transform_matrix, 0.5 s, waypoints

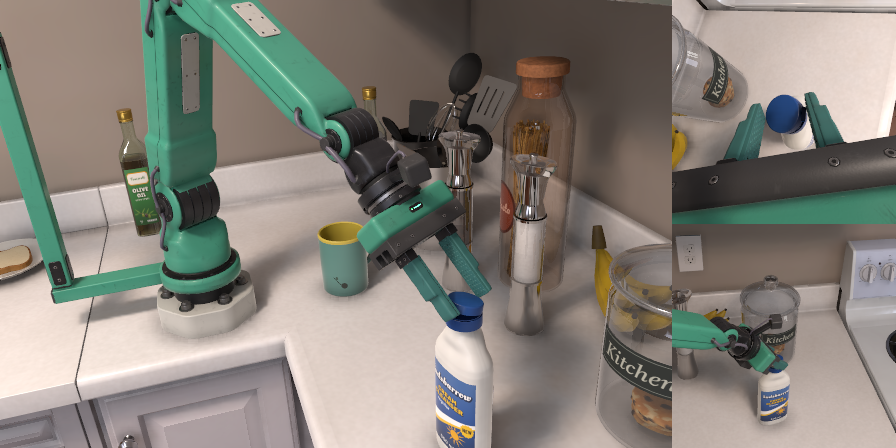R 451 280 224, 59 37 -72, 43 -90 -11, 43. Camera 967 34 578, -89 20 -42, 25 97 -8
matrix: 0.685 0.426 0.591 0.451 0.242 -0.898 0.367 0.280 0.687 -0.109 -0.719 0.224; gripper: 0.043

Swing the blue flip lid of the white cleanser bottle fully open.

matrix: 0.673 0.428 0.603 0.449 0.237 -0.897 0.372 0.279 0.701 -0.108 -0.705 0.222; gripper: 0.057
